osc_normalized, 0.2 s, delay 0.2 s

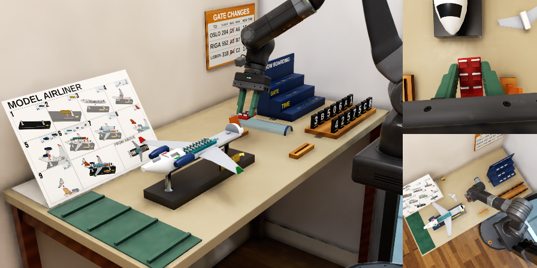R 486 225 126, -3 40 -91, 100 7 0, 33. Base. Camera -342 1382 596, 62 -70 -36, -76 -65 -4

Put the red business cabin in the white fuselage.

[-0.048, 0.260, 0.114, 0.011, 0.006, -0.024, 1.00, 0.000, 0.000, 0.000]
